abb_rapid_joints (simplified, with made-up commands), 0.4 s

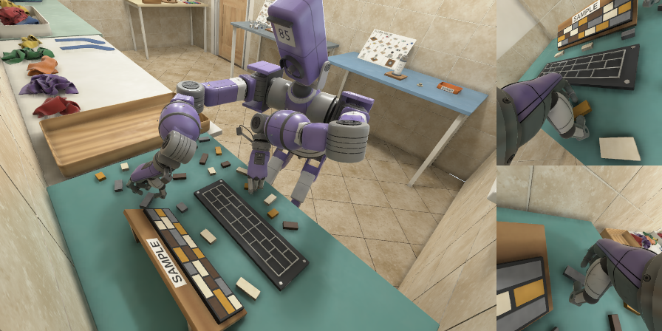R joints 128 24 -93 68 -122 101 -74, 670 -203 30, 0 0 -100, 42 -91 0, 20, tips 17 22 107, 17 71 108, 6 44 74, -10 40 66. L joints 141 13 -106 127 73 -100 143, 416 8 5, 1 0 -100, -87 -50 0, 20, tips 16 -23 107, 17 -71 108, 6 -44 74, -10 -40 66. Torso joints 296. Base. Camera 954 277 605, -67 -37 -64, -55 83 10
T_ROB_R: MoveAbsJ [127.8,24.1,-92.9,68.0,-121.9,100.9,-74.1], v10, fine, tool0;
T_ROB_R: g_MoveTo 20.4;
T_ROB_R: Set_thumb [16.6,22.2,106.6];
T_ROB_R: Set_index [16.9,71.3,107.6];
T_ROB_R: Set_middle [6.1,43.8,74.3];
T_ROB_R: Set_ring [-10.2,40.1,66.1];
T_ROB_L: MoveAbsJ [141.5,12.6,-106.4,127.1,73.0,-100.0,143.1], v10, fine, tool0;
T_ROB_L: g_MoveTo 19.8;
T_ROB_L: Set_thumb [16.4,-22.6,106.5];
T_ROB_L: Set_index [16.8,-71.3,107.6];
T_ROB_L: Set_middle [6.0,-43.5,74.2];
T_ROB_L: Set_ring [-10.2,-40.2,66.0];
Set_torso [295.6];
Set_base [0.0,0.0,0.0];

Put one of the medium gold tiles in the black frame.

T_ROB_R: Set_thumb [17.0,22.7,106.3];
T_ROB_R: Set_index [16.9,71.9,107.4];
T_ROB_R: Set_middle [6.1,44.0,74.8];
T_ROB_R: Set_ring [-10.2,40.1,66.2];
T_ROB_L: MoveAbsJ [140.8,12.3,-107.0,127.1,72.1,-99.8,143.5], v20, fine, tool0;
T_ROB_L: g_MoveTo 20.3;
T_ROB_L: Set_thumb [16.5,-22.7,106.9];
T_ROB_L: Set_index [16.3,-71.9,108.1];
T_ROB_L: Set_middle [6.0,-43.0,73.9];
T_ROB_L: Set_ring [-10.2,-40.2,66.3];
Set_base [-0.1,0.1,0.0];
